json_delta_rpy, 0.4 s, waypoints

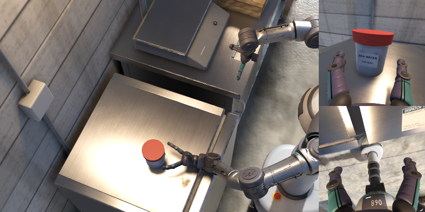R 353 -41 244, -2 -2 -100, -13 -99 3, 83, tips 0 -56 92, 8 56 93, -8 55 93. L 523 325 58, 98 21 -1, 21 -98 0, 83, tips 0 50 96, 8 -50 97, -8 -50 96. Camera 183 857 1646, 25 -40 -88, -91 -40 -8

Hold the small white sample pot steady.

{"right": {"position": {"x": 0.0, "y": -0.1, "z": 0.3}, "thumb": {"thumb_x": 0.0, "thumb_y": -0.5, "thumb_z": -0.5}, "index": {"index_x": 0.0, "index_y": -0.5, "index_z": -0.3}, "middle": {"middle_x": 0.0, "middle_y": 0.1, "middle_z": -0.1}}, "left": {"position": {"x": -46.1, "y": -10.6, "z": 29.7}, "rotation": {"roll": -0.1, "pitch": 0.1, "yaw": -0.2}, "thumb": {"thumb_x": 0.0, "thumb_y": 0.4, "thumb_z": 0.1}, "index": {"index_x": 0.0, "index_y": 0.0, "index_z": -0.2}, "middle": {"middle_x": 0.0, "middle_y": -0.1, "middle_z": -0.1}}}
